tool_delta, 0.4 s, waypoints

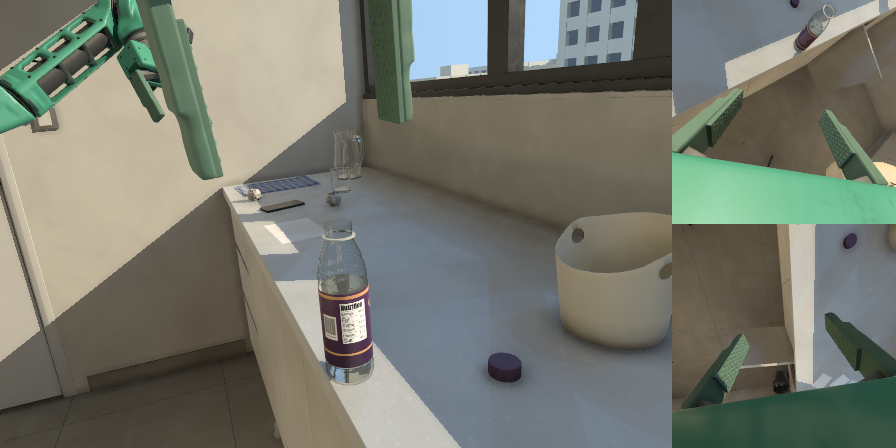R -17 14 249, 5 98 17, 87 -13 48, 104. L -275 21 827, 43 80 -41, -43 -22 -88, 104. Base. Camera 380, -2 28 96, 100 8 0

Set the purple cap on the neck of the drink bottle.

R500500500500500500500 L500500500500500500500 B550412581
